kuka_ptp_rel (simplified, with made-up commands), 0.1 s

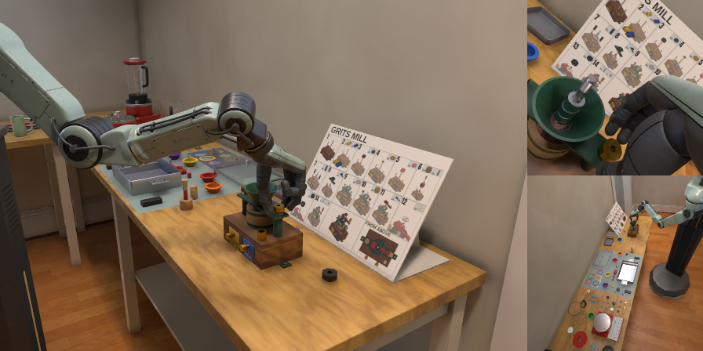R joints 109 38 71 27 -83 -45, -49 -680 927, 0 0 -100, 49 -87 0, 35, tips 20 29 149, 31 83 150, 8 83 150, -13 48 79. Torso joints 661. Base. Camera -983 -519 1327, 94 -13 -33, -13 -99 0

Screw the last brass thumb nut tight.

PTP_REL {A1 0.30, A2 1.65, A3 -3.07, A4 1.50, A5 -1.26, A6 -4.74}
GRIP(34.4)
